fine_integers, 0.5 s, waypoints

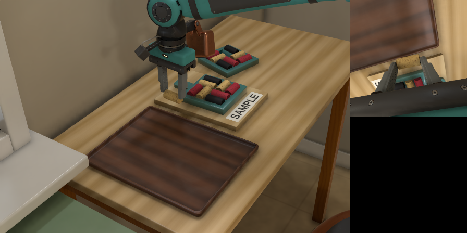R 657 -80 94, 1 1 -100, 92 -40 0, 48. Camera 350 905 729, 24 -79 -57, -96 -27 -4
65723,-8028,9443,-26217,-17183,-166,4822

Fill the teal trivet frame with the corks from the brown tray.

63035,-24372,9443,-26399,-17065,-90,4414
